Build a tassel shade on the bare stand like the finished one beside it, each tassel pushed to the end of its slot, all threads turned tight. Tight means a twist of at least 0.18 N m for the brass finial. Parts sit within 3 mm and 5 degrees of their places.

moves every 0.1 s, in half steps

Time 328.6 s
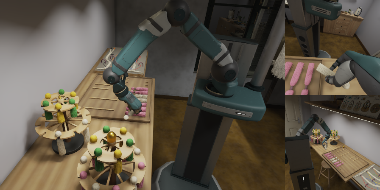C531 R498637445497590544584526452010t515530624i516563626m507545565e533520443

B501500568
R500500502 B500500562
B500500557
B500500550
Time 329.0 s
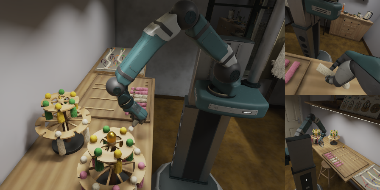C531 R503637427490590542591526468010t515530624i516564626m507545565e538520431

B500500543
R500498502 B500500535
B500500527
B501500518
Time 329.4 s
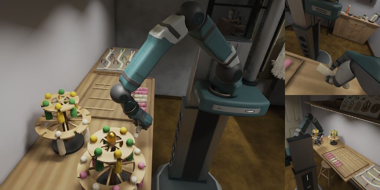C531 R507637418486590541594526477010t515530624i516564626m507545565e542520424

B501500510
B499500504
R498500502 B492500501
B484500499
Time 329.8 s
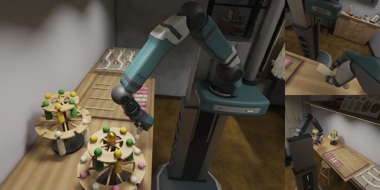C531 R507637418485590541594526478010t515530624i516563626m507545565e543520424

R500500504 B474500498
B466500497
B457500497
B450500498
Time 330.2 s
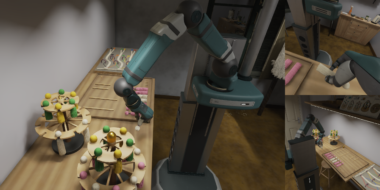C531 R508637433485590541594526478010t515530624i516564626m507545565e543520437

B444500498
B438500499
B433500499
B430500499
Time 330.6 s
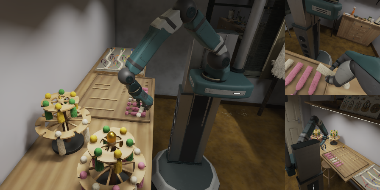C531 R509637460485590541594526478010t515530624i516564626m507545565e545520462

B428500499
B426500500
B426500500
B427500500
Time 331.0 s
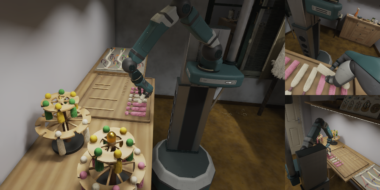C531 R510637491485590541594526478010t515530624i516564626m507545565e546520493

B431500500
Rt502506499 B434500500
B439500500
B445500500
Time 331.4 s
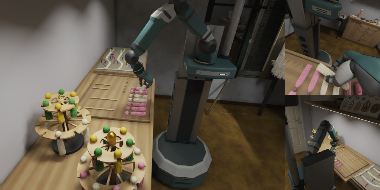C531 R512637518485590541594526477010t516530624i516564626m507545565e547520520

B452500500
B459500500
B467500500
B476500500
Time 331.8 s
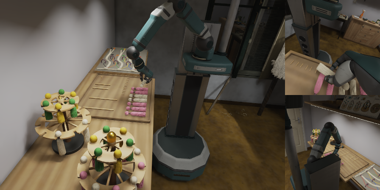C531 R512637534485590541594526477010t517530624i516564626m507545565e548520538

B485500500
B494500500
B499500495
B501500487
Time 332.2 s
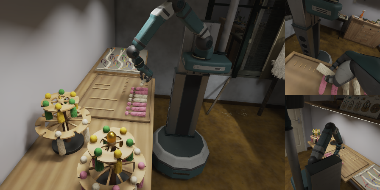C531 R512637537486590541594526476010t517530624i516564626m507545565e548520542

B500500476
B500500465
R500500502 B500500455
B500500446
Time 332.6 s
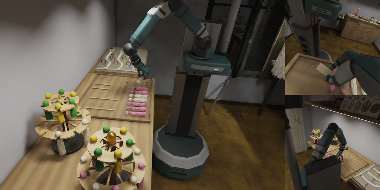C531 R508637548490590542591526466010t517530624i516564626m507545565e545520548

R500500502 B500500439
B500500431
B500500425
B500500421
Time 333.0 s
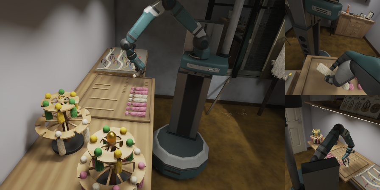C531 R503637569499590543582526449010t517530624i516564626m507545565e539520561

R500500502 B500500418
Rt499506498i500494498 B500500416
B500500415
B500500416
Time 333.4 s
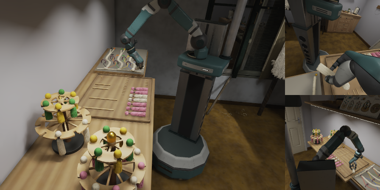C531 R503637594510590542567525431010t515530624i515564625m507545565e536520578

B500500418
B500500421
B499500425
B499500431
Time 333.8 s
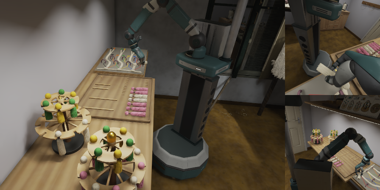C531 R508637618519590539550525417010t515530624i515564625m507545565e537520594

B500500438
B500500446
R498500498 B500500455
B500500464
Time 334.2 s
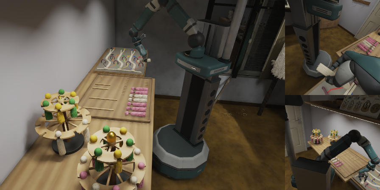C531 R515637632524590536537525411010t515530624i515564625m507545565e540520606

B500500474
R498500496 B500500485
hold
hold
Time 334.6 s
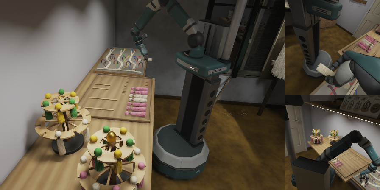C531 R517637635526590535534526409010t515530624i515564625m507545565e541520609

hold
hold
R480504492504498504500
R456508484510494510500t501509498i501491498
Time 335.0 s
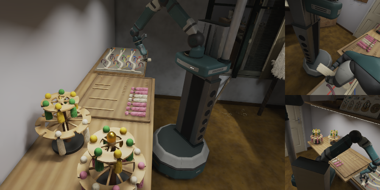C531 R514638634524590537534528410010t515530624i515563625m507545565e541520608

R428510472514490518500t501510497i501490497m500500499
R410512462518490522500t502511497i502489497m500500498
R402510454518490524500t501514497i502486496
R402508450516488526500t502516496i503484495
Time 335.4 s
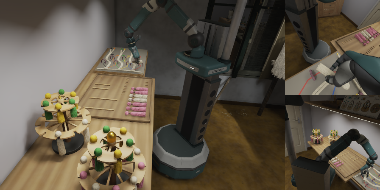C531 R495640626507587548535543417009t515530624i515563625m507545563e536520600

R406504446514488528500t502518495i503482494
R410504442512490528500t502520493i503480493
R412502436510490528500t502522492i503478491
R416500432508490526500
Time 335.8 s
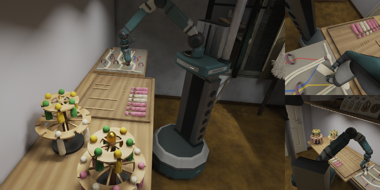C531 R475640613487583555531556423008t516531624i515563625m507545563e532521591

R418498426506490526500
R422498422506490528500
R426498418504490528500
R430498416502490526500
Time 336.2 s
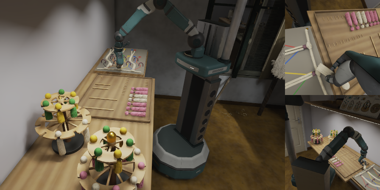C531 R458640597469577556525564427008t516531624i515563625m507545563e530522582

R434498412500490526500
R438500406500490526500
R442498402498490526500
R446498400496490526500
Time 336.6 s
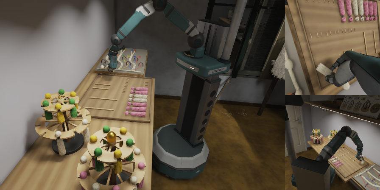C531 R445639578452570553518567428008t516531624i515563625m507545563e528524573

R450500398496492524500
R456500396494492524500
R460500392494490524500
R466500390492490524500
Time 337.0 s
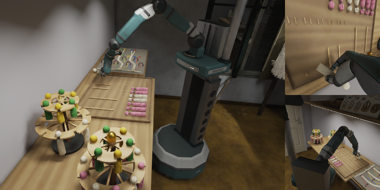C531 R435639557438563547512567426008t516531624i515563625m507545563e527526564

R470502388492490522500
R474502388490490522500
R480502388490490522500
R486502386488490520500
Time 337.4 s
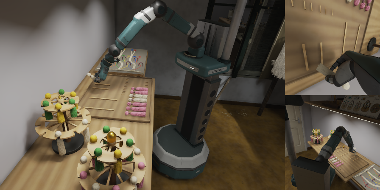C531 R430639534426555538507563422008t516531624i515563625m507545563e526530555

R490502384488490520500
R494506386486490520500
R500506386486490520500
R504504384486488518500
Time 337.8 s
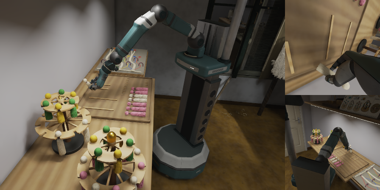C531 R428640511417548528504556417008t516531624i515563625m507545563e526534545

R508502384486488518500
R514504386484490516500
R518502386482490516500
R524500388482488516500
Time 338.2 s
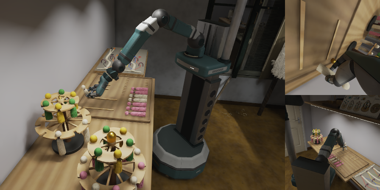C531 R430640487410540516505546411008t516531624i515563625m507545563e528540536

R528500388482488516500
R532498390482488514500
R538498390482488512500t501519493i504480493
R540496392482488512500t501522492i504478492
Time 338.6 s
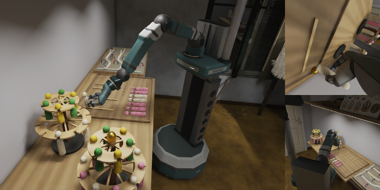C531 R436639465406533504509535407008t515531624i516563625m507545563e531545527

R542498394482488512500t501519493i504480493
R536496396482488510500t502521492i503478491
R520498414488490506500
R502498436494494504500t503518494i502481493m500500499
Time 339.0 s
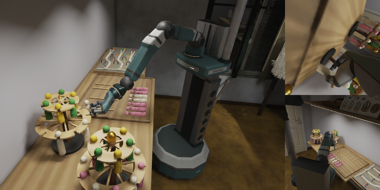C531 R442638445404527494514526404008t514531624i515562625m507545563e534552519

R496498464t503521493i504479492
Rt502514496i502486495
R502500498t502509498i501491497
hold
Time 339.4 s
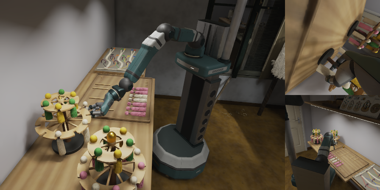C531 R441638442404527493514526404009t515530624i515563625m507545562e535555518

R500502498500500500500
R498500494496500498500
R498500488492502498500
R494500482
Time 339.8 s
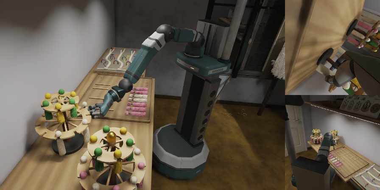C531 R441639441404527492514522404009t515530624i515563625m507545562e535556517

R492500478496500500500
R490498476496500500500
R490500476498500498500
R494498478
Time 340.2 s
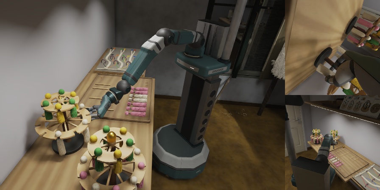C531 R438639436404528492514521403009t515530624i515563625m507545562e534561516

R500500478500498496500
R510498480498500492500
R520498482498500490500
R526498484496500488500
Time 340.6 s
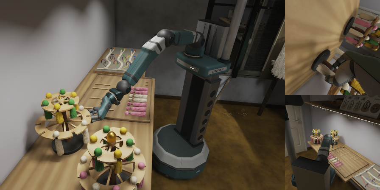C531 R441639432406533491516519403009t516530624i515563625m507545562e535562515

R526498482494500488500
R526498478494502488500
R524500478494502488500
R518498482494502492500
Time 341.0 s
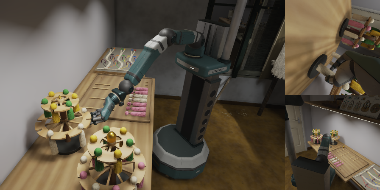C531 R446639428409541490516513402009t516530624i515563625m507545562e537560513

R512498486496500494500
hold
R504500496498500498500
hold
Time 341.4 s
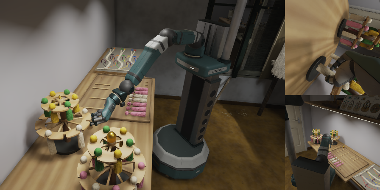C531 R447638426410542490516511402009t516530624i515563625m507545562e538560513

R500500500
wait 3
R498500502
hold
hold
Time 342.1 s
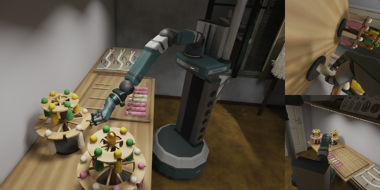C531 R447639426410542490516511402009t516530624i516563625m507545562e538560513

hold
Rt500506499i500495499
Rt499500500i500499500
Rt500498500i500502500
Rt500496500i500504500
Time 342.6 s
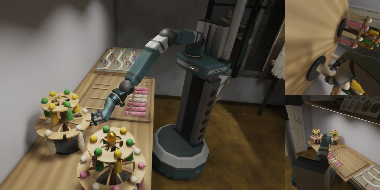C531 R447639426410542490516511402011t515528625i515564625m507545562e538560513

Rt500493500i500507500m500500502
Ri500507500m500498507
Rt500496500i500504500m500499509
Rt500499500m500499507
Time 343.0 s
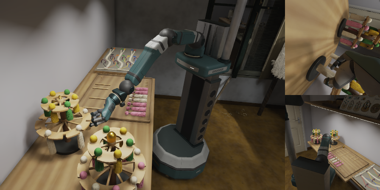C531 R447639426410542490516511402020t515522625i515571625m507543568e538560513

Rm500500505
Rm500500503
hold
Rm499501502
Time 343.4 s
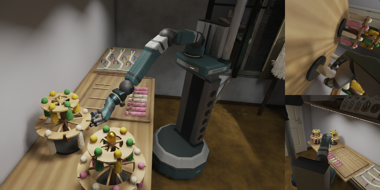C531 R447639426410542490516511402020t515522625i515571625m507543573e538560513

hold
hold
hold
hold
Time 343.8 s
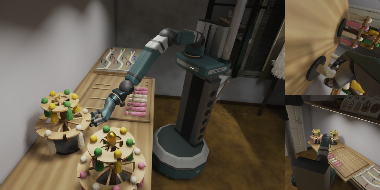C531 R447639426410542490516511402021t515522625i515571625m506544574e538560513

hold
hold
R512500502
R526500506500498498500
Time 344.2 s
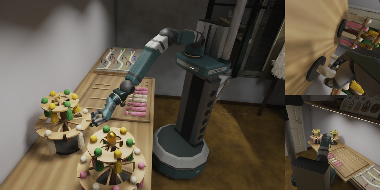C531 R449639427410543490516511402021t515522625i515571625m506544574e538560513

R540498520498502490500
R544496538496508476500
R530496556494520462500
R508496568492530452500
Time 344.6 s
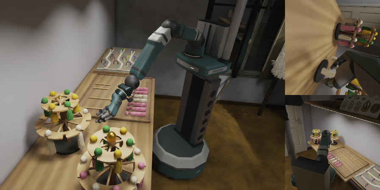C531 R456639435419559496509505400021t515522625i515571625m506544574e540548515

R498496572492536448500
R498496572492538450500
R500500572494540452500
R502506574494542452500
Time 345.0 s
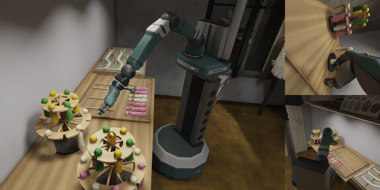C531 R457639451445583511482501402021t515522625i515571625m506544574e539540521

R506508572494544454500
R508510572494546456500
R512508570496546458500
R514510570496548458500
